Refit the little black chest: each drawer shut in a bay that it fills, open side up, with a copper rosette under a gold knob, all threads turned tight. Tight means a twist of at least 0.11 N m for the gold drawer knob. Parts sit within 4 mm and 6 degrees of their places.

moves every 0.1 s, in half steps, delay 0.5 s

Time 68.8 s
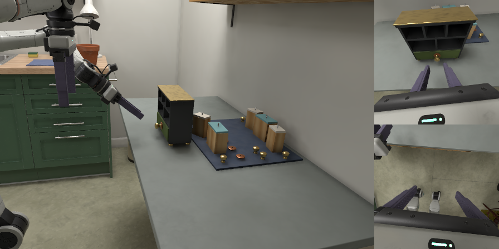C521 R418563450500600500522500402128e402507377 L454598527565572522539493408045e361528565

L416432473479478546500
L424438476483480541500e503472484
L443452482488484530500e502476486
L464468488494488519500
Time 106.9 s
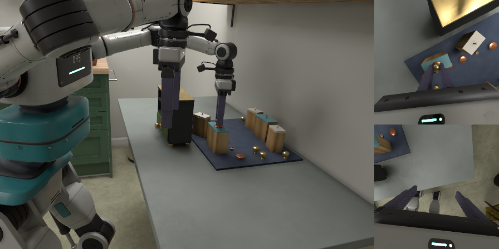C521 R493563422500600500492500400128e456507358 L536597507500600499521501598023e474522549

L501506504501610498500
L501506504503608499500e499504502
L501506504503608499500
L501506504500610500500
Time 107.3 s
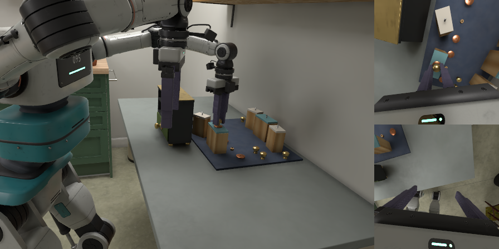C521 R493563422500600500492500400128e456507358 L536597507500600499592501540023e474524549

L499506502500608500500e499506504
L501506503500596500500
L501506503500582500500
L499506502500562500500
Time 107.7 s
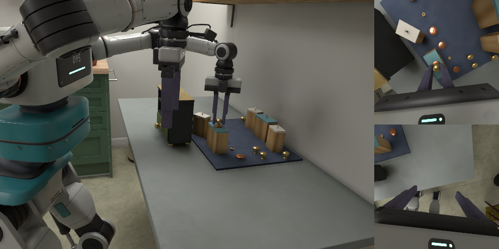C521 R493563422500600500492500400128e456507358 L536598507500600500595500469023e474526550

L497506501500542500500
L499506502500524500500
L500506500500512500500
hold
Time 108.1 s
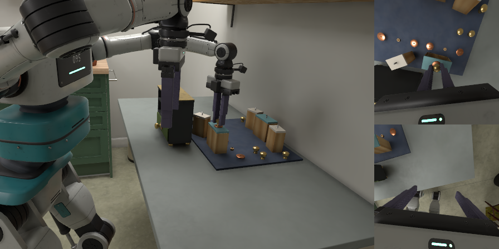C521 R493563422500600500492500400128e456507358 L536598508500600500542500409023e474527550

hold
hold
L500504500
L498500499e501492498
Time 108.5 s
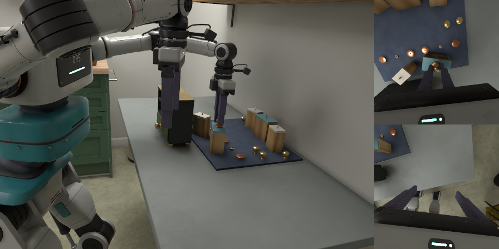C521 R493563422500600500492500400128e456507358 L536598508500600500523500403023e474528550

L492490493500504500500
L481478479
L469468459500508500500
L460464441499514502500
L452462426499518502500
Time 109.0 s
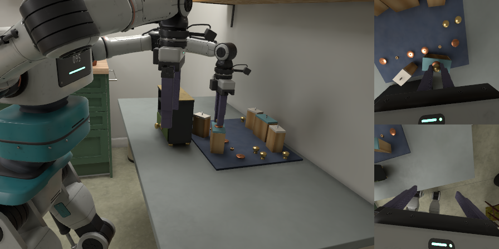C521 R493563422500600500492500400128e456507358 L536598508500600500522500402023e474527550

L449456417500520500500e507470471
L453446416500520500500e508464463
L458440421499520502500e507466458
L464444434499518502500
